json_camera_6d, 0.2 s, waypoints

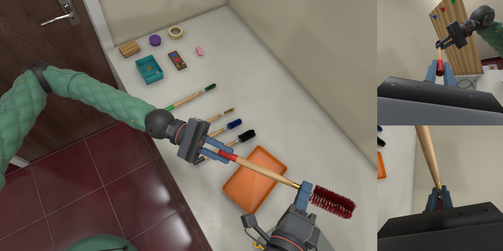R 260 143 521, 52 -68 51, -6 -63 -77, 10. L 95 74 588, 85 38 -37, -31 92 22, 17. Camera 927, 4 -42 -91
{"right": {"position": [0.260, 0.143, 0.521], "rotation": [-0.852, -0.371, 0.370, -0.061, -0.630, -0.774], "gripper": 0.010}, "left": {"position": [0.095, 0.074, 0.588], "rotation": [-0.427, 0.070, -0.902, -0.315, 0.923, 0.221], "gripper": 0.017}}

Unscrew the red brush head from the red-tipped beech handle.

{"right": {"position": [0.260, 0.143, 0.520], "rotation": [-0.852, -0.371, 0.370, -0.211, -0.403, -0.890], "gripper": 0.000}, "left": {"position": [0.096, 0.074, 0.589], "rotation": [-0.228, -0.369, -0.901, -0.475, 0.850, -0.228], "gripper": 0.000}}
